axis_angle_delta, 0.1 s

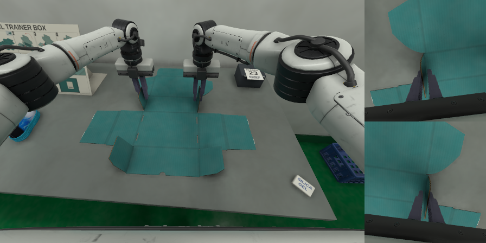R 622 -68 52, -1 0 -100, -4 -100 0, 14. L 634 175 52, 0 0 -100, -4 -100 0, 14. Base. Head 0 52. Camera 147 0 483, 62 0 -79, 0 -100 0

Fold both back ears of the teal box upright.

right position: 0.0 -0.2 -0.3; rotation: 0.00 -1.00 0.00 0.5; gripper: 1.4
left position: -0.1 0.1 -0.3; rotation: -0.14 -0.88 -0.45 0.4; gripper: 1.4
base: 0.0 0.0 0.0
head: 0.0 -0.1
